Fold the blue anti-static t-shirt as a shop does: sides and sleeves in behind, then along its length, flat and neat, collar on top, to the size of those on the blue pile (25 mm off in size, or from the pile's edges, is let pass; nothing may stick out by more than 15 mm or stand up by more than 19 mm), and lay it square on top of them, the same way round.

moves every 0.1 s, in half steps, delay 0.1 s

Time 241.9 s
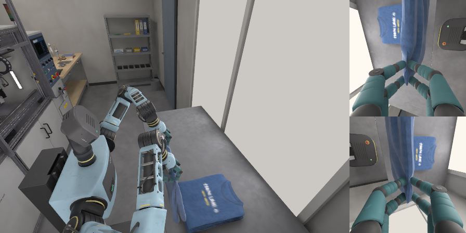C534 R498638357533594508592466520003t518492631i519511630m481512631r481491629e482609278 L487638408533594508408534479001t519507630i519489630m481490630r481509629e430598466

B480558505
B479561505
B478564505
B477565505
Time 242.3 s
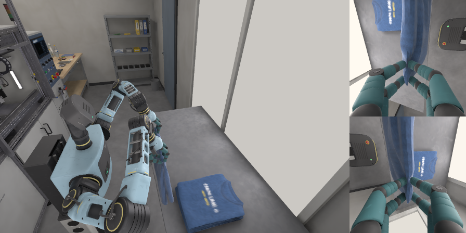C534 R484638382533594508591466522003t518492631i519511630m481512631r481491629e469610302 L472638433533594508409534478001t519507630i519489630m481490630r481509629e415598489

B477566506
B477567506
B477567505
B477565505
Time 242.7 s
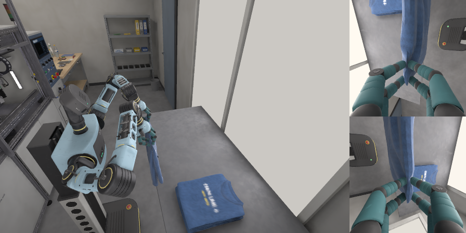C534 R467638410533594509591466523003t518492631i519511630m481512631r481491629e454610329 L454638460533594509409534476001t519507630i519489630m481490630r481509629e397598515

B478563505
B479561505
B481557505
B482553505
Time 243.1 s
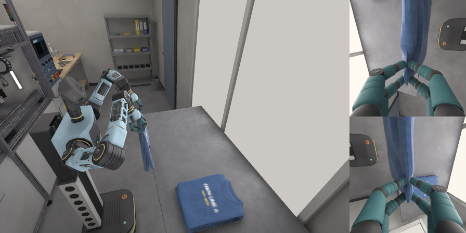C534 R451638436533594509591466525003t518492631i519511630m481512631r481491629e439610355 L437638486533594509409534475001t519507630i519489630m481490630r481509629e379598540

B483548504
B485543503
B488537503
B490530503
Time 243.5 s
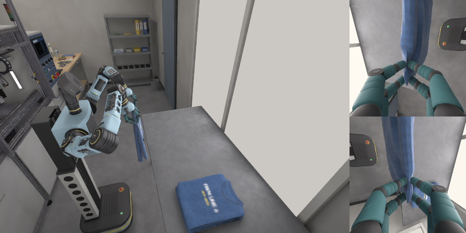C534 R439638455533594509590466526003t518492631i519511630m481512631r481491629e427610375 L424638505533594509410534474001t519507630i519489630m481490630r481509629e365598559

B492523502
B494517501
B497510501
hold
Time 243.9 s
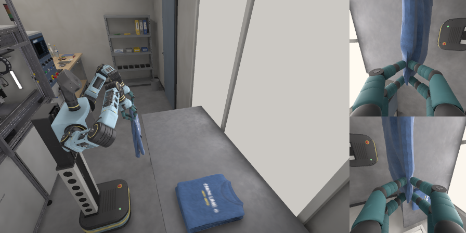C534 R433638463533594509590466526003t518492631i519511630m481512631r481491629e421610385 L419638514533594510410534473001t519507630i519489630m481490630r481509629e358598569

hold
hold
hold
hold
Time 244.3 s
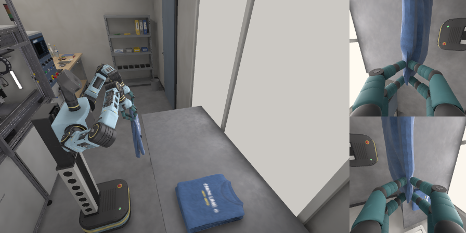C534 R434638463533594510590466526003t518492631i519511630m481512631r481491629e421610386 L419638513532594510410534473001t519507630i519489630m481490630r481509629e357598570

hold
hold
hold
hold
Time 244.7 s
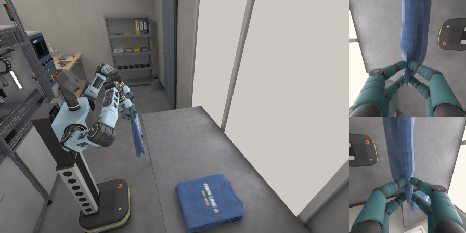C534 R433638463533594510590466526003t518492631i519511630m481512631r481491629e421610386 L418638514533594510410534473001t519507630i519489630m481490630r481509629e357598570

hold
hold
hold
hold
hold
